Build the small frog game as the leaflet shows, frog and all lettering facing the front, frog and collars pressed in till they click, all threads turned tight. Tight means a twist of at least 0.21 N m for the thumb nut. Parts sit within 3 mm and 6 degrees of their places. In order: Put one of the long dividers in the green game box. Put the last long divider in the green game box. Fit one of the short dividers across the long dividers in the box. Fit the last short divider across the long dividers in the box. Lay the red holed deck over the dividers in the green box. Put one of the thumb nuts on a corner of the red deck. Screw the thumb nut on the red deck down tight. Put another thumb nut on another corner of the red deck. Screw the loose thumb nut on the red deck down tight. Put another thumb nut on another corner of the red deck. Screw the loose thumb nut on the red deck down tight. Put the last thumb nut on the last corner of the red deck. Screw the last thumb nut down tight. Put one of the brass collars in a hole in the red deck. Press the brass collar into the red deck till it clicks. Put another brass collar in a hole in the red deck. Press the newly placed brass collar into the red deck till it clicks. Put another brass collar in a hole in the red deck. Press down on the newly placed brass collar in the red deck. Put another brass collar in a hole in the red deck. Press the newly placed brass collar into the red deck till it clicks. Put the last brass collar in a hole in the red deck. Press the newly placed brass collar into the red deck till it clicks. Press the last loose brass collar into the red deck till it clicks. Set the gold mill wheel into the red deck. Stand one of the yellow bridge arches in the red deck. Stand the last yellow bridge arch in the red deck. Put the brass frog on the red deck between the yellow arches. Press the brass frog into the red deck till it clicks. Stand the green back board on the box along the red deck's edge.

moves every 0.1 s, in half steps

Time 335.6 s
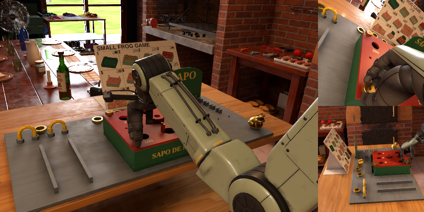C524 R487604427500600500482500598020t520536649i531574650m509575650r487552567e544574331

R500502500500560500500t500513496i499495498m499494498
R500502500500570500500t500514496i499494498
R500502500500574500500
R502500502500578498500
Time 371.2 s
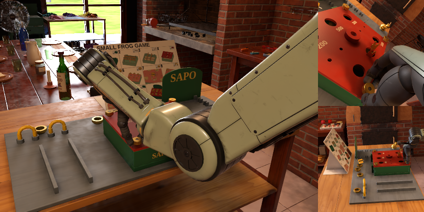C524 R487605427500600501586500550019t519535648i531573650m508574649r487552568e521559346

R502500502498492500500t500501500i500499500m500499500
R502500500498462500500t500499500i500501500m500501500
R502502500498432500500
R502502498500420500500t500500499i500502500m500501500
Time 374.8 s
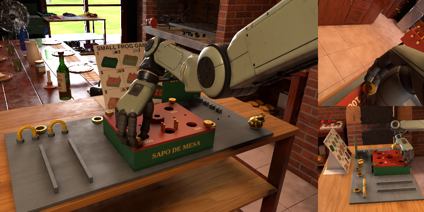C524 R487605428500600500442500419025t519534649i531578650m508578650r487549579e534538377

R500500500500504500500t500504500i500494500m500494500
R500500500500504500500t500499500i500494500m500499499
R502500500500508500500t500504499i499498499m500497498
R502500502500528500500t501509497i499497498m499495497r500500497
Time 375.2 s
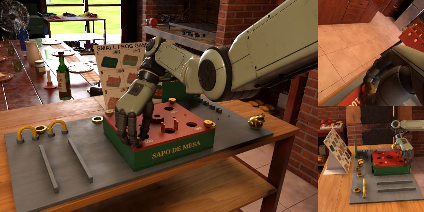C524 R487605427500600500439500421021t519535649i531574651m509576650r487549579e534540376

R502500502500550500500t502514497i499495498m499493498
R502500500502558500500t502512497i499494498r500500496
R500500500502564500500t501511497m500493498r500500497
R500500500500572500500i499493498r500500497
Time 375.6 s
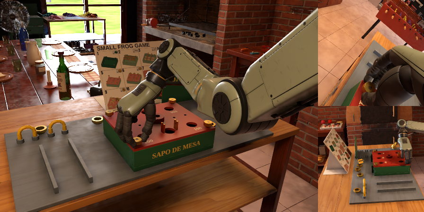C524 R487605428501600500411501454019t520537648i531575650m508576650r487549575e541553366

R500500500500578502500r500500497
R500500500502578502500r500501497
R500500500502578500500
R500500502500576500500t500511497r500501497
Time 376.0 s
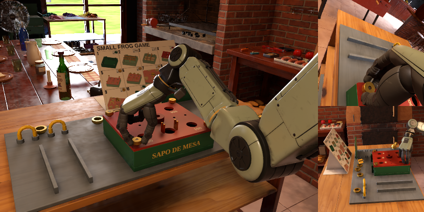C524 R487605427500600500400500505019t520537648i531575650m508575650r487549572e547566350

R500500502500574500500
R500500502502572500500r500501497
R500500502502570500500
R502500502500568500500
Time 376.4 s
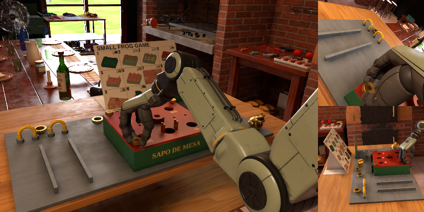C524 R487605427500600500419500558019t520536648i531574650m508575650r487551568e548572337

R502500502500566500500
R500500502500564498500
R500500502500564498500
R502500502502566498500
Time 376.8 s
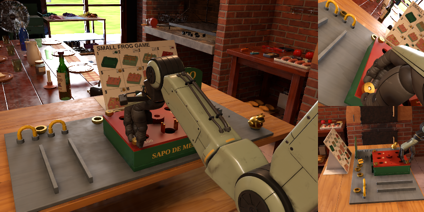C524 R487605427500600499463500593019t520536648i531574650m508574650r487551568e546574332

R502500502500568498500
R502500502500568500500
R502500502500568498500
R502500502498572498500
